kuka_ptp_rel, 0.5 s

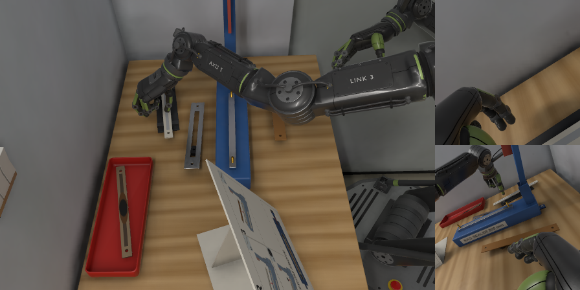R joints 2 15 -33 135 43 -68 54, 276 78 132, -34 81 -47, 94 34 -10, 96, tips 15 -12 123, 21 106 124, 4 106 125, -13 107 122, -28 104 102. L joints 64 34 -55 47 26 -70 60, 664 445 55, -2 5 -100, -67 -74 -3, 40, tips 15 -19 124, 24 -75 125, 6 -75 126, -10 -40 66, -21 -39 59. Torso joints 432. Base. Camera 25 915 839, 42 -47 -78, -78 -63 -5

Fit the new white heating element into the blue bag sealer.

R: PTP_REL {A1 -0.03, A2 -0.07, A3 -0.10, A4 0.06, A5 -0.18, A6 -0.05, A7 0.05}
L: PTP_REL {A1 1.90, A2 -6.11, A3 0.17, A4 -4.81, A5 -1.55, A6 0.68, A7 1.53}
L: GRIP(40.2)
